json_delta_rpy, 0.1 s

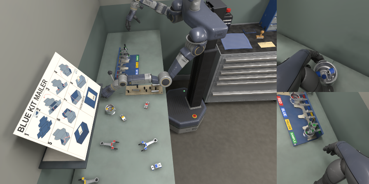R 422 -367 242, -24 -11 -97, 87 41 -26, 96, tips 15 -12 123, 21 106 124, 4 106 125, -13 107 122, -28 104 102. L 771 180 33, 40 -54 -74, -80 -60 0, 66, tips 15 -6 125, 24 -86 125, 6 -86 126, -10 -40 66, -21 -39 59. Base. Camera 520 1110 1074, -2 -64 -77, -99 14 -9

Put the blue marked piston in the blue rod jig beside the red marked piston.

{"left": {"grip": 0.65, "thumb": {"thumb_x": 0.3, "thumb_y": -4.1, "thumb_z": 0.0}, "index": {"index_x": -0.9, "index_y": 0.0, "index_z": 0.0}, "middle": {"middle_x": 0.0, "middle_y": 3.4, "middle_z": -0.1}}}
